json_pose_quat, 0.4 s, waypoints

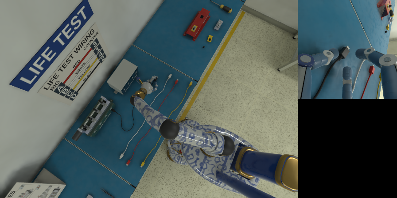R 592 -225 40, -8 -84 -53, -88 -19 43, 36, tips 0 -26 147, 22 13 146, -22 13 146. Base. Camera 439 149 1139, 11 -21 -97, -89 -46 0
{"arm": {"position": [0.592, -0.225, 0.040], "rotation": [0.430, 0.739, -0.470, 0.219], "gripper": 0.036, "thumb": [0.000, -0.026, 0.147], "index": [0.022, 0.013, 0.146], "middle": [-0.022, 0.013, 0.146]}, "base": [0.000, 0.000, 0.000]}

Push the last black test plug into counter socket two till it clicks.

{"arm": {"position": [0.589, -0.248, 0.025], "rotation": [0.428, 0.743, -0.464, 0.223], "index": [0.022, 0.013, 0.147], "middle": [-0.023, 0.013, 0.146]}}
